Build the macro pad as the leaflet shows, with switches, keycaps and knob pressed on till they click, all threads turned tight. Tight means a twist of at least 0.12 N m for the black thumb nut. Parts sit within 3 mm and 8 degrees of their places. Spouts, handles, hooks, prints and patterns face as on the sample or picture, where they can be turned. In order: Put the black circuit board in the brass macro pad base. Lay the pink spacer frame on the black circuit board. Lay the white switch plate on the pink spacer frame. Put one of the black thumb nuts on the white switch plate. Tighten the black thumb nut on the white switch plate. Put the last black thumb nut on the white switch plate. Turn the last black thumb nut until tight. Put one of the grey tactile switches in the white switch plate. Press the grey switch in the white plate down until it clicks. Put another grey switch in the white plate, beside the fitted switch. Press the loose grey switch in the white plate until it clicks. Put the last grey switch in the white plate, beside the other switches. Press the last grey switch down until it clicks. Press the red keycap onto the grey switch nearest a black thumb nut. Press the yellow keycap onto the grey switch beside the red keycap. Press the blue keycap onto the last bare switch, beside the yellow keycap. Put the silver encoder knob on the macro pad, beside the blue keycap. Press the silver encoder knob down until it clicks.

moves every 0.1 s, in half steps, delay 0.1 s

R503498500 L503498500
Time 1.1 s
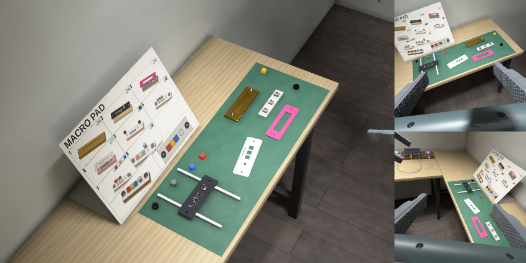C550 R619751557426542448443502582128e690783646 L595757472440558555570507571128e622762364

B503501501
B510503505
L500500497 B519506510
B529510514
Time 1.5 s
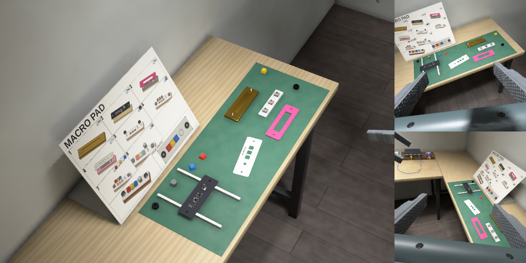C550 R617750556426542447443502582128e688783645 L594756471439558554570507571128e621762364

B538513518
B546516522
B551518526
B555520527
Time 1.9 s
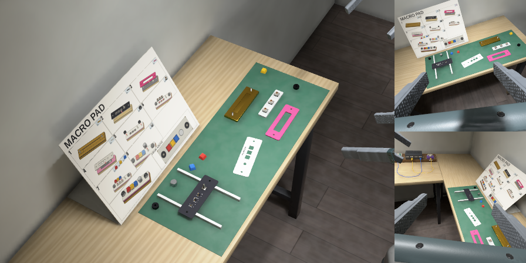C550 R594751546429542443438502578128e663784640 L575757459436558550565507575128e612762355

B557520528
B558520529
R503498497 B557520529
B554520528
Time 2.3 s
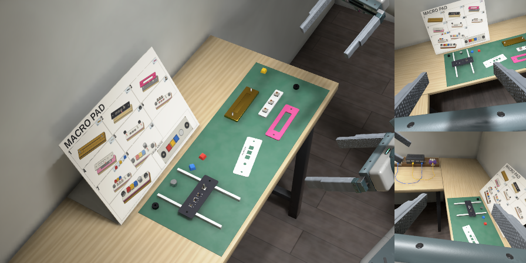C550 R563751528435542437431502573128e625783629 L553757441432558545559507581128e598762340

B550518525
B545516522
B538513519
B529510515
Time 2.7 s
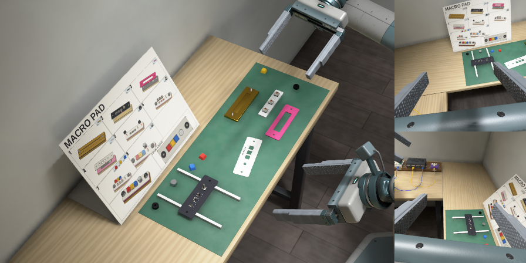C550 R538751511439542433426502568128e591783616 L534757423429558540553507585128e586761326

B519506510
B510503505
hold
hold
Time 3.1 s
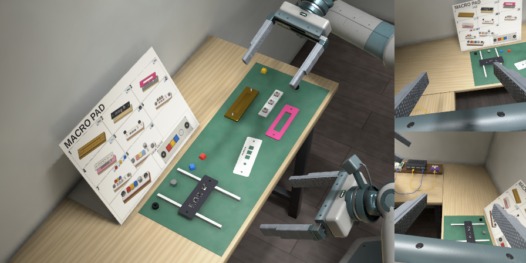C550 R530751505441542431425502566128e577783609 L528757417428558538551507586128e582761320

hold
hold
hold
hold
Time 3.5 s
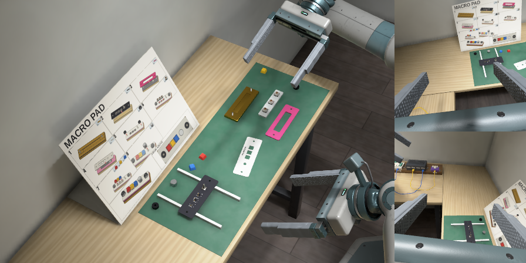C550 R531751505441542431425502566128e577783609 L529757418428558538551507586128e582762320

hold
hold
hold
R503498500
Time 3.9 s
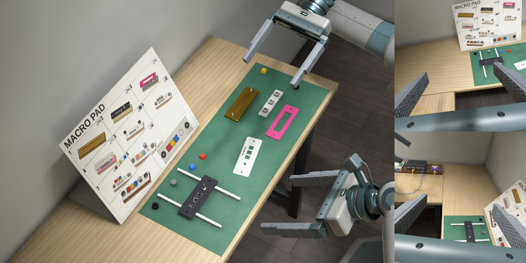C550 R531751505441542431425502566128e577783609 L529757417428558538551507586128e582762320

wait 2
R503500500 L503500500
R503508500e498512499 L503508500e500514500
R503526500e498530499 L503526500e500530500
R503544500e498548499 L503546500e500548500
R501560498e501562498 L503560500e500562500
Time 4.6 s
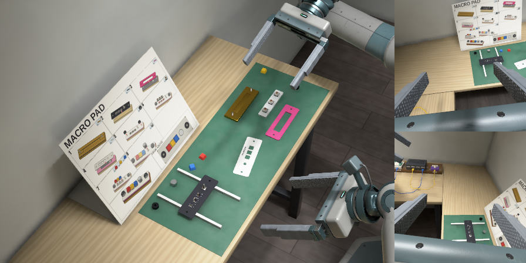C550 R531753505441542431425502566128e578785609 L529760418428558538551507586128e582763320

R501564498e504564501 L503564500e501564498
R503562500e504564501 L503560500e501564498
R503558500e502560501 L503556500e500560500
R503550500e495556496 L503550500e499556502
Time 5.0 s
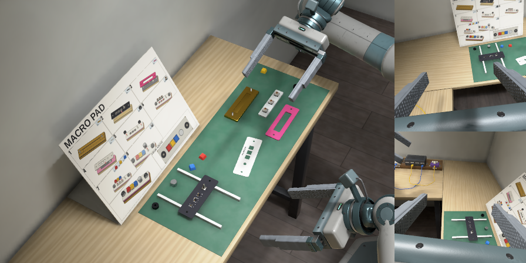C550 R531764505441542431425502566128e578795610 L529770418428558538551507586128e582773319

R503536500e489544494 L501536498e497546503
L501520498
R503506500
hold
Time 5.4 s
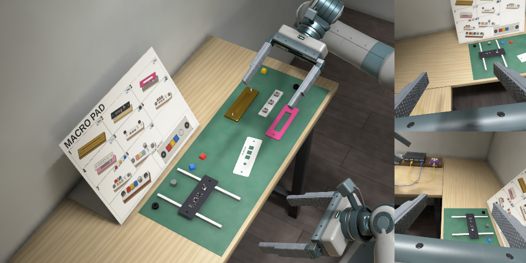C550 R531769505441542431425502566128e578802609 L529776417428558538551507586128e582780320

hold
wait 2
R501500498
R499502494500498500500
R493506489501496498500e495500496
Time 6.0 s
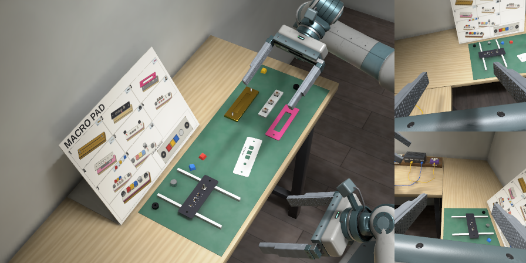C550 R531770505441542431425502566128e577802609 L529776417428558538551507586128e582781320

R485510483e494496495
R478516477501494496500e494496498
R473524470502492494500e489494494
R465532464502490494500e489494494
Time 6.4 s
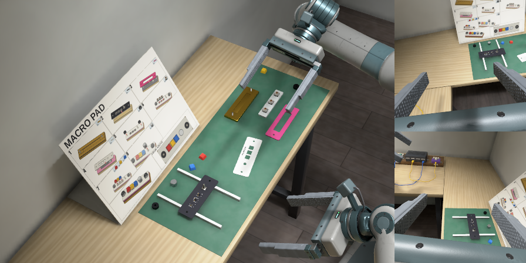C550 R528771503443543430423502564128e577802609 L529776417428558538551507586128e582781320

R457540460503488493500e486492491
R452548458503488493500e486490491
R447558457503490493500e486492491
R443568459505490494500e486492491
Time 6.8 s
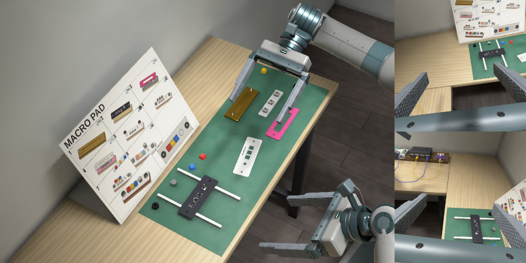C550 R522777497450547427419505559128e575800608 L529776417428558538551507586128e582781320

R439576461505492494500e483488486
R437586464508492493500e483486489
R434594470508494493500e485486490
R436602477509496495500e486486491
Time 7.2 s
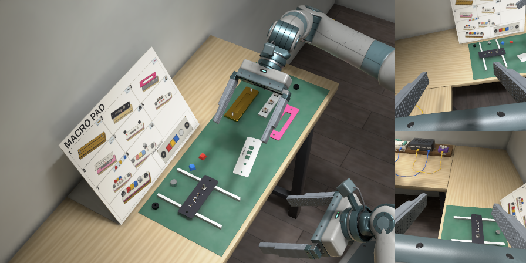C550 R512789491456551426417507555128e572798606 L529776417428558538551507586128e582780320

R437608485509498495500e488490493
R441610493510498498500e488488490
R443610500511498499500e489486494
R448608507511500499500e491486495
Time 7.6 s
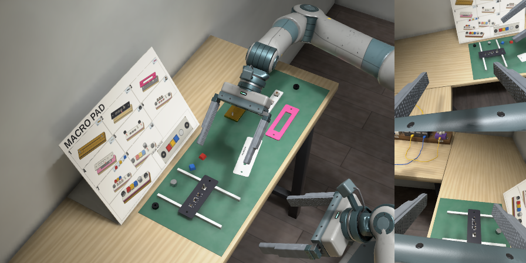C550 R501807487459556428416507553128e570796605 L529776417428558538551507586128e582781320

R455604515511500499500e489490491
R462594518511502499500e491492492
R467584522512502502500e492492494
R472572521512502502500e492494494
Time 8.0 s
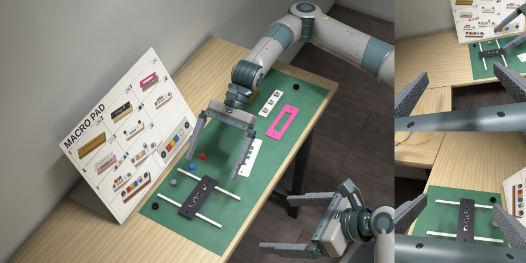C550 R493824489460561431415504553128e569794604 L529776417428558538551507586128e582780320

R479560519e494494495
R485542516506500502500e495494496
R491528511504500501500
hold
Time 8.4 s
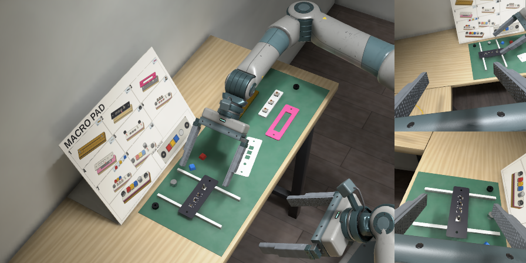C550 R489835492459564435415501553128e568793604 L529776417428558538551507586128e582781320

hold
hold
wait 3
R503496500
R504496498
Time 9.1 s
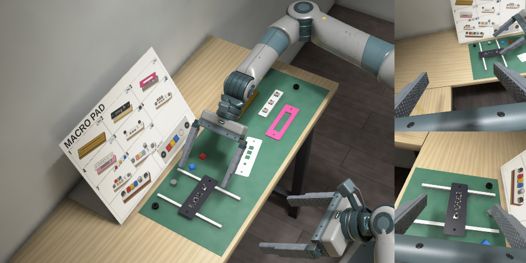C550 R488837493459565435416500554128e568793603 L529776417428558538551507586128e582780320

hold
hold
hold
R499506494500500500460
R496518489500500500460
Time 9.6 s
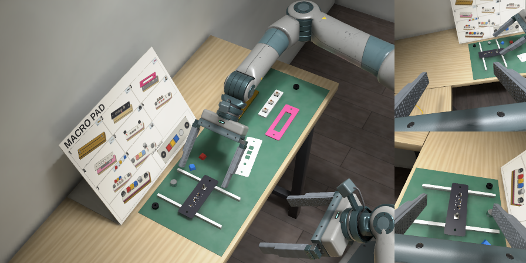C550 R488836493459564435416500554128e568793603 L529776417428558538551507586128e582780320

R491536480500500500460
R487548471500500500465
R487552469
R487550469499500502500
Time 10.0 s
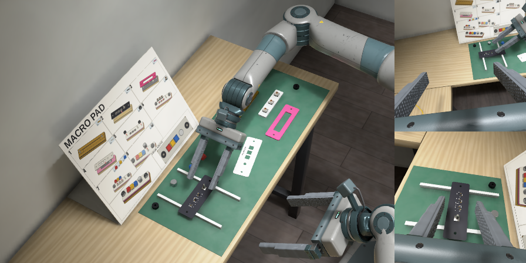C550 R486842489459565435415500553060e566795601 L529776417428558538551507586128e582780320

R489540478
R494528482
R496516492
hold
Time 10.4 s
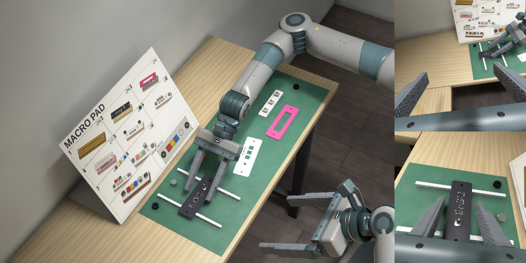C550 R484849486459564435415500553060e563799598 L529776417428558538551507586128e582780320

hold
hold
R503498500500500500483
hold
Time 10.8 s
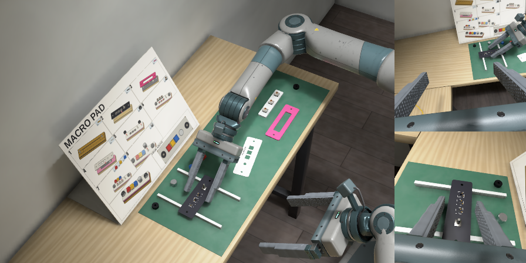C550 R484850485459564435415500553060e563800597 L529776417428558538551507586128e582780320

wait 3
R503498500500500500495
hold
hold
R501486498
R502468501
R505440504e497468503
